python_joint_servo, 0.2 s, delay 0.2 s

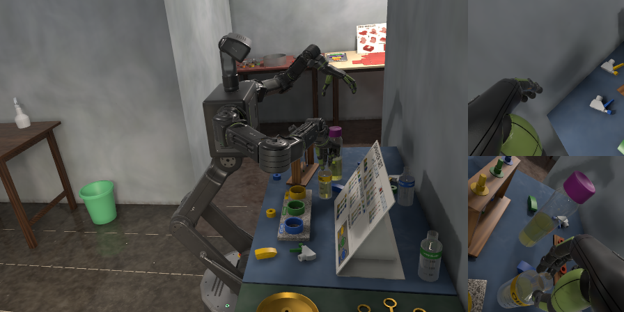R joints 90 54 -95 126 82 -50 9, 384 -93 945, 0 0 -100, 43 90 0, 22, tips 15 28 124, 24 64 126, 6 64 126, -10 40 66, -21 39 60. L joints 67 66 -32 120 75 -91 32, 450 290 1117, 10 -2 -99, -97 21 -11, 96, tips 15 21 118, 21 -115 119, 4 -115 120, -13 -116 116, -29 -113 96. Torso joints 405. Base. Camera 392 -1496 1642, -23 88 -41, 97 20 -11
right.servo_j([1.570, 0.948, -1.651, 2.200, 1.423, -0.866, 0.161])
right.gripper.move(0.022)
right.move_thumb(0.015, 0.028, 0.124)
right.move_index(0.024, 0.064, 0.126)
right.move_middle(0.006, 0.064, 0.126)
right.move_ring(-0.010, 0.040, 0.066)
right.move_little(-0.021, 0.039, 0.060)
left.servo_j([1.166, 1.153, -0.551, 2.099, 1.306, -1.590, 0.557])
left.gripper.move(0.096)
left.move_thumb(0.015, 0.021, 0.118)
left.move_index(0.021, -0.115, 0.119)
left.move_middle(0.004, -0.115, 0.120)
left.move_ring(-0.013, -0.116, 0.116)
left.move_little(-0.029, -0.113, 0.096)
torso.move(0.405)
base.move(0.000, 0.000, 0.000)

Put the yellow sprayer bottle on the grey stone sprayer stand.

right.gripper.move(0.004)
right.move_thumb(0.018, 0.053, 0.115)
right.move_index(0.022, 0.052, 0.121)
right.move_middle(0.005, 0.052, 0.120)
right.move_ring(-0.010, 0.040, 0.063)
right.move_little(-0.021, 0.040, 0.058)
left.move_middle(0.004, -0.115, 0.119)
